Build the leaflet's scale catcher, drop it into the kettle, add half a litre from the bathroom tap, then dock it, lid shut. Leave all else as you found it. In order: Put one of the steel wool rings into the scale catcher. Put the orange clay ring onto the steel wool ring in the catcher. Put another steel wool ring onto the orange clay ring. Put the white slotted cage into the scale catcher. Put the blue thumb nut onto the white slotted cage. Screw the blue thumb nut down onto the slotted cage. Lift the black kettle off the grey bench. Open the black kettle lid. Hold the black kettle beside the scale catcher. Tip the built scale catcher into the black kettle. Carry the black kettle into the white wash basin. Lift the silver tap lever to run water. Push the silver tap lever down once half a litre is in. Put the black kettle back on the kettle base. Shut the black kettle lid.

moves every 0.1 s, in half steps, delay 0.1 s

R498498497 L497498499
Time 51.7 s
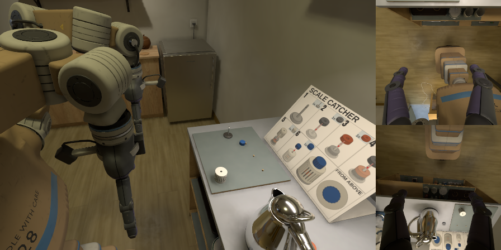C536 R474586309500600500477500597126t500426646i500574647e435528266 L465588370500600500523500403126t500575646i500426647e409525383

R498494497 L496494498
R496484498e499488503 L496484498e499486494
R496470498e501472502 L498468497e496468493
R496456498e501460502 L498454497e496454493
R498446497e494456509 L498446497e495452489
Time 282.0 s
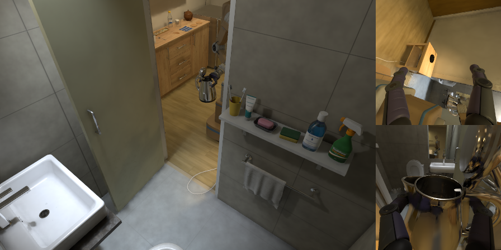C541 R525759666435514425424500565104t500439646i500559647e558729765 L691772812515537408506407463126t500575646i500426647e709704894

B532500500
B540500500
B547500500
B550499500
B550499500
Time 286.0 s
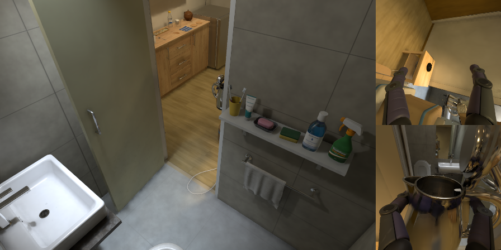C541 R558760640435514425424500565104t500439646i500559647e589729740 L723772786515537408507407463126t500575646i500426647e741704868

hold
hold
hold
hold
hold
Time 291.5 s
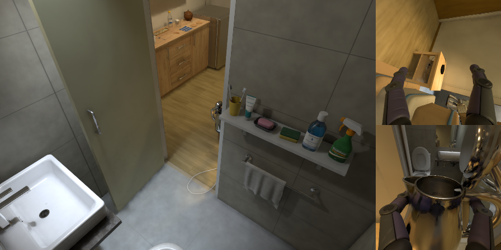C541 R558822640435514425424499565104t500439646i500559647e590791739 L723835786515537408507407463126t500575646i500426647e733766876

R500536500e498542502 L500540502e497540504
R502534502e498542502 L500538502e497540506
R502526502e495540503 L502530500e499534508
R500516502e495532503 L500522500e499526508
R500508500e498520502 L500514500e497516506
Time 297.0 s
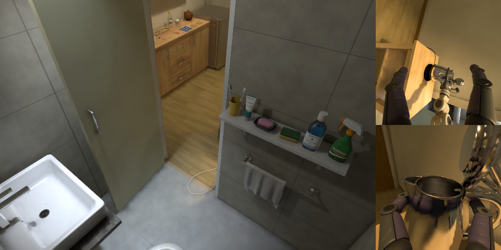C541 R649847589516506401402493484103t500439646i500559647e616806696 L713834667494538408498407462126t500575646i500426647e725791786

R496502513
R496502511
R496500510
R497498508500500502500
hold
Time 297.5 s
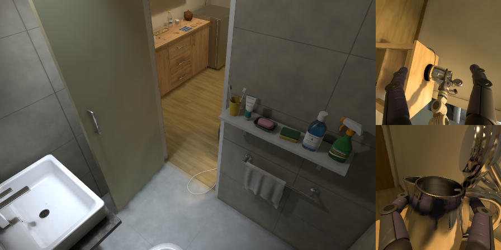C541 R648849591516506401402493484103t500439646i500559647e616806697 L713834667494538408498407462126t500575646i500426647e725791786

R499498504
R502500502
R502502502
R500500502
R499500504
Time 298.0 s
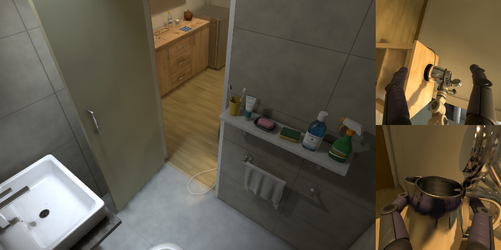C541 R648851591516505401402492484103t500439646i500559647e618806696 L713834667494538408498407462126t500575646i500426647e725791786

R500500502
R500498502
hold
R500498502
R502500500
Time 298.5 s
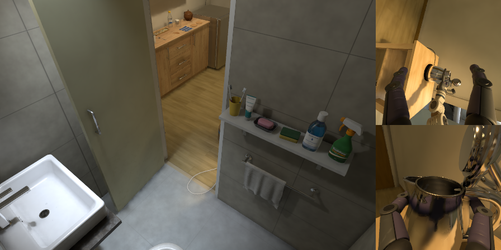C541 R648852591516505401402492484103t500439646i500558647e620805695 L713834667494538408498407462126t500575646i500426647e725791786

R504502501
R504502501502500500500
L500496502
hold
hold
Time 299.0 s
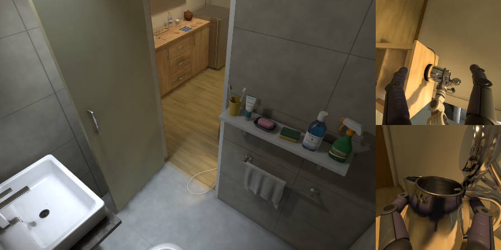C541 R648852591515506401402491484103t500439647i500559647e621804694 L713834667494538408498407462126t500575646i500426647e724791785

R500500502
hold
hold
hold
hold
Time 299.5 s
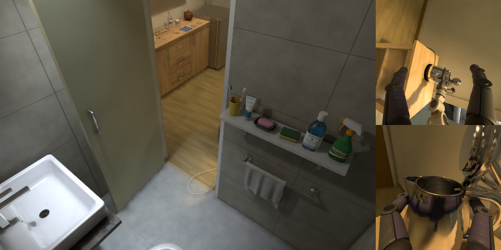C541 R648852591515506401402491484103t500439647i500559647e621804694 L713834667494538408498407462126t500575646i500426647e724791785

hold
hold
hold
hold
hold
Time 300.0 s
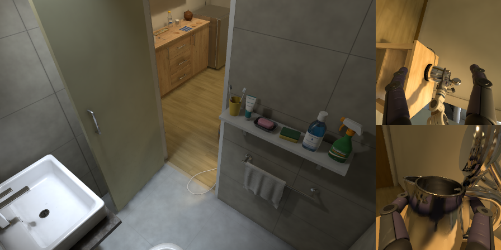C541 R648852591515506401402491484103t500439647i500559647e621804694 L713834667494538408498407462126t500575646i500426647e724791785

hold
hold
hold
hold
hold
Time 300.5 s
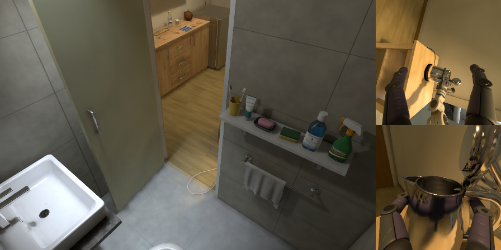C541 R648852591515506401402491484103t500439647i500559647e621804694 L713834667494538408498407462126t500575646i500426647e724791785

hold
hold
hold
hold
hold
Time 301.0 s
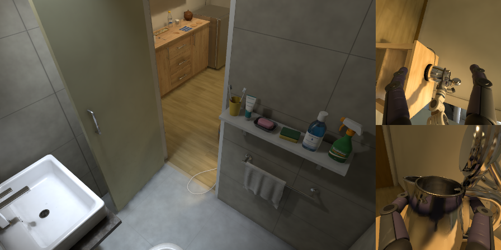C541 R648852591515506401402491484103t500439647i500559647e621804694 L713834667494538408498407462126t500575646i500426647e724791785

hold
hold
hold
hold
hold
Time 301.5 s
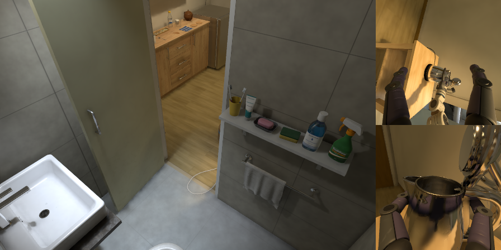C541 R648852591515506401402491484103t500439647i500559647e621804694 L713834667494538408498407462126t500575646i500426647e724791785

hold
hold
hold
hold
hold
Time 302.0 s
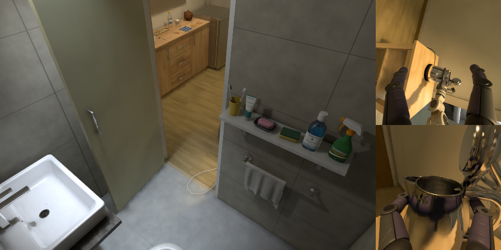C541 R649852591515506401402491484103t500439647i500559647e621804694 L713834667494538408498407462126t500575646i500426647e725791785

hold
hold
hold
hold
hold
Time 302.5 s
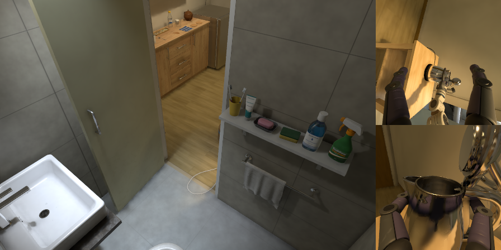C541 R649852590515506401402491484103t500439647i500559647e621804694 L713834667494538408498407462126t500575646i500426647e725791785

hold
hold
hold
hold
hold
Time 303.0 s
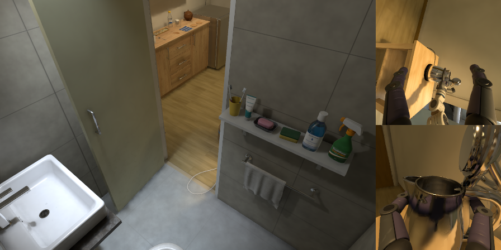C541 R649852590515506401402491484103t500439647i500559647e621804694 L713834667494538408498407462126t500575646i500426647e725791785

hold
hold
hold
hold
hold
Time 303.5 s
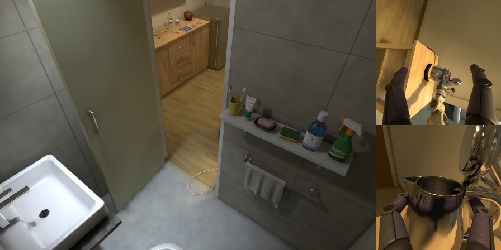C541 R649852590515506401402491484103t500439647i500559647e621804694 L713834667494538408498407462126t500575646i500426647e725791785

hold
hold
hold
hold
hold
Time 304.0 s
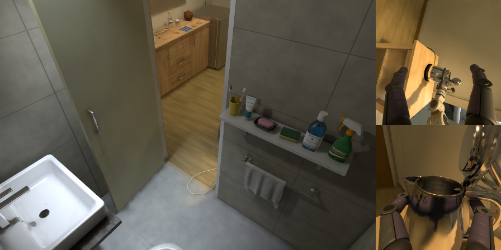C541 R649852590515506401402491484103t500439646i500559647e621804694 L713834667494538408498407462126t500575646i500426647e725791785

hold
hold
hold
hold
hold
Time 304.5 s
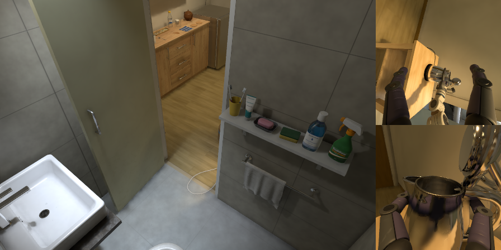C541 R649852590515506401402491484103t500439647i500559647e621804694 L713834667494538408498407462126t500575646i500426647e725791785

hold
hold
hold
hold
hold
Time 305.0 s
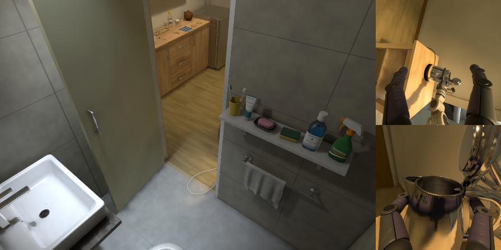C541 R649852590515506401402491484103t500439646i500559647e621804694 L713834667494538408498407462126t500575646i500426647e725791785

hold
hold
hold
hold
R499504504t500525501i500471502
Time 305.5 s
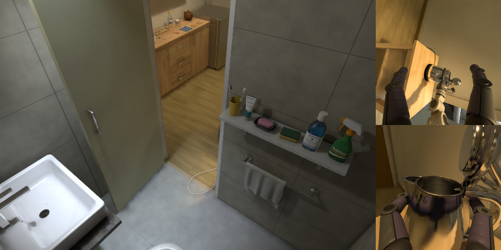C541 R649852590515506401402491484103t500439646i500559647e621804694 L713834667494538408498407462126t500575646i500426647e725791785

Rt500507501i500491502
Rt500499500i500501501
Rt500497500i500502501
Rt500495500i500503501
Rt500489500i500511500
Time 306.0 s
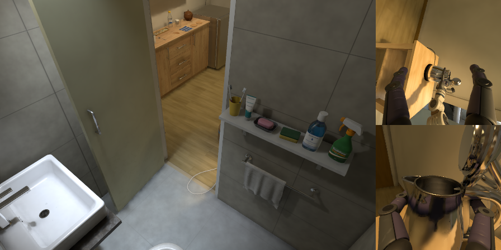C541 R648853591515506401402491484113t500434646i500564647e622804693 L713834667494538408498407462126t500575646i500426647e725791785

Ri500511500
Rt500495500i500510499
Ri500502500
Rt500501500i500498500
hold
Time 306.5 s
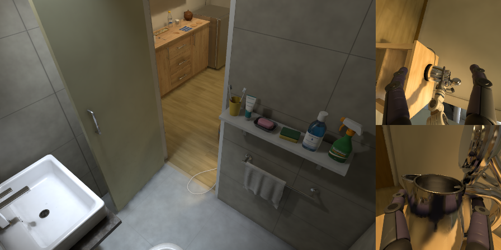C541 R649853591516506401402492484126t500425646i500577646e622804693 L713834667494538408498407462126t500575646i500426647e725791785

hold
hold
hold
R499494508
R494494537
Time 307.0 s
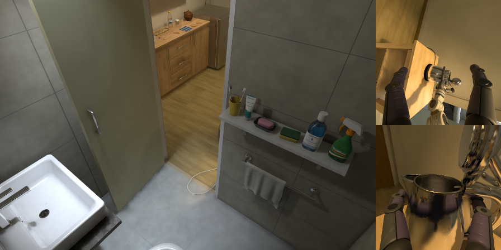C541 R649853591516506401402492484126t500425646i500574647e621804694 L713834667494538408498407462126t500575646i500426647e725791785

R489494567
R484490582 L499496504
R483480576500500498500e443512563
R483450554509500495500e419504549
R484422534517500493500e406496539
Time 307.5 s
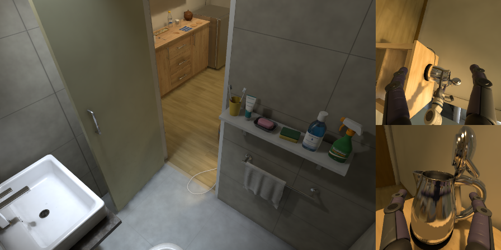C541 R645851606516508402402493484126t500425646i500574646e606808710 L713834667494538408498407462126t500575646i500426647e725791785

R490404510523502494500e421490521
R494398489523502494500
R503418458515500494500
R512452431
R528476432
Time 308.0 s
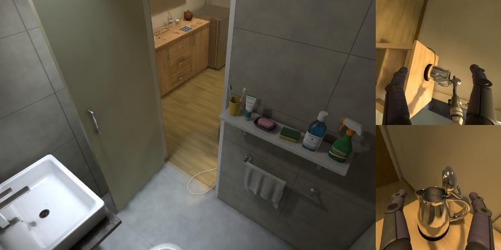C541 R644831603516524404401501484126t500425646i500574646e595806708 L713834667494538408498407462126t500575646i500426647e725791785

R545488453500500500500
R554494483
R560496502
R563498513
R562500515
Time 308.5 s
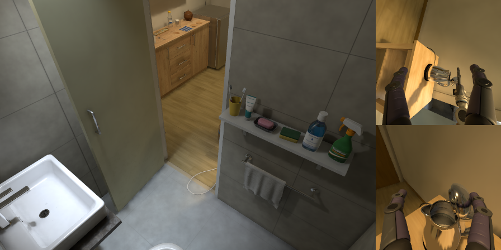C541 R656829595515524404401501484126t500425646i500575646e608807702 L713834667494538408498407462126t500575646i500426647e725791786

R547490532e531502507
R523474557
R505464580
R493462590i500499500
R487466597
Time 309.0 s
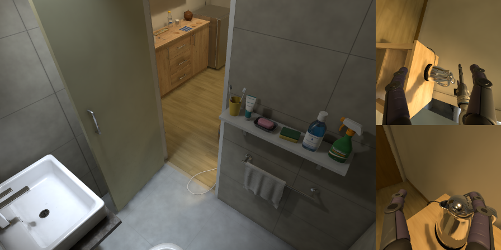C541 R664825608516525404401501484126t500425646i500575646e609809711 L713834667494538408498407462126t500575646i500426647e725791786

R483470601
R480472604
R480472602
R487480575
hold
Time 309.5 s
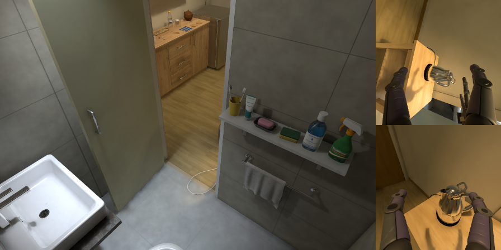C541 R660818633516525405401501484126t500425646i500574646e604807730 L713834667494538408498407462126t500575646i500426647e725791785

R497496508
hold
hold
hold
hold
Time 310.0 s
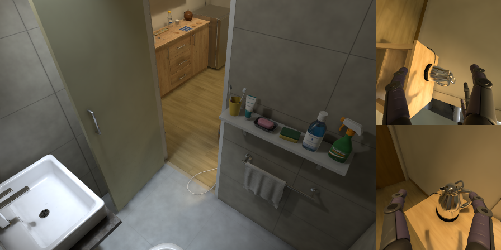C541 R660818635516524404401501484126t500425646i500574646e604807731 L713834667494538408498407462126t500575646i500426647e725791785

hold
hold
hold
hold
hold
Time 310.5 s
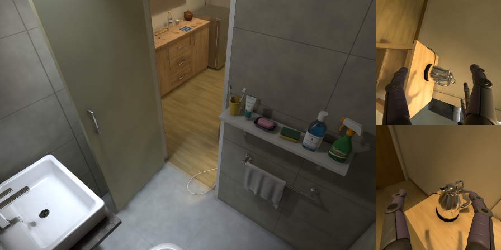C541 R660818635516524404401501484126t500425646i500574646e604807731 L713834667494538408498407462126t500575646i500426647e725791785

hold
hold
hold
hold
hold
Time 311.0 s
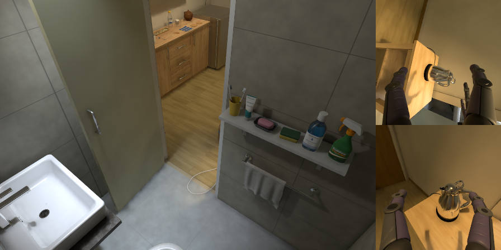C541 R660818635516524404401501484126t500425646i500574646e604807731 L713834667494538408498407462126t500575646i500426647e725791785

done
